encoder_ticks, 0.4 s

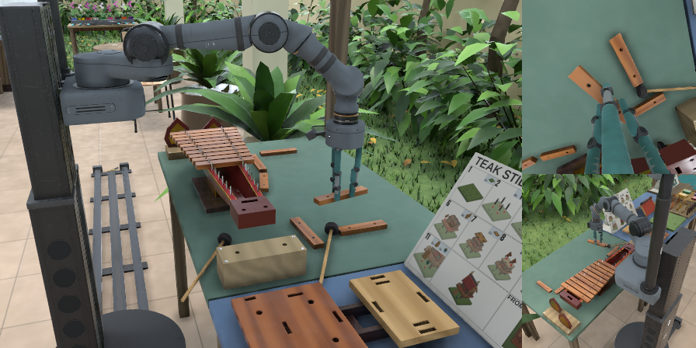R joints 42 -25 77 54 -16 57 -42, 646 -245 82, 1 -1 -100, 19 -98 1, 41. Torso joints 855. Base. Camera 84 -1299 614, 28 88 -38, 95 -30 0
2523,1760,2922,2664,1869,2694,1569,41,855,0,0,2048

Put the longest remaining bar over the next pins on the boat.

2677,1531,2710,2988,1909,2571,1707,30,856,0,0,2048
